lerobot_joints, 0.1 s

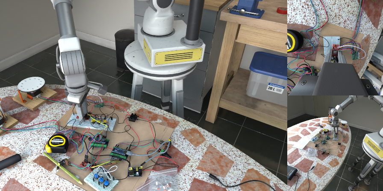R joints -6 67 56 101 -69 65 120, 369 306 27, 1 -18 -98, -44 -88 16, 19. Torso joints 264. Camera 313 984 625, -18 -77 -62, -97 22 1
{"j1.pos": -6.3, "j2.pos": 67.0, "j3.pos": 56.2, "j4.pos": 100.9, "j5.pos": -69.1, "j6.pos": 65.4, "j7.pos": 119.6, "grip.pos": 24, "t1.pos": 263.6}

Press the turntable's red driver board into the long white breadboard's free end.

{"j1.pos": -7.0, "j2.pos": 66.9, "j3.pos": 54.8, "j4.pos": 102.0, "j5.pos": -72.2, "j6.pos": 64.7, "j7.pos": 115.9, "grip.pos": 12, "t1.pos": 262.8}
